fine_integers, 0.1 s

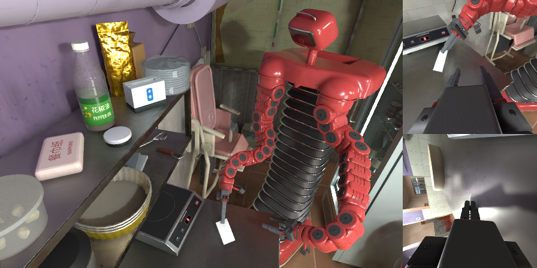R 676 58 49, 65 57 -50, -38 -33 -86, 2. L 556 220 103, 3 -88 -47, -100 -3 0, 47. Camera 1213 521 1007, -54 -63 -56, -76 65 1
67636,5768,4851,-19439,8911,-5087,155,55639,21974,10333,15837,-15380,9579,4700

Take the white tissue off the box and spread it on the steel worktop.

67300,4894,2422,-19478,8910,-5063,0,55631,21974,10316,15835,-15379,9579,4700
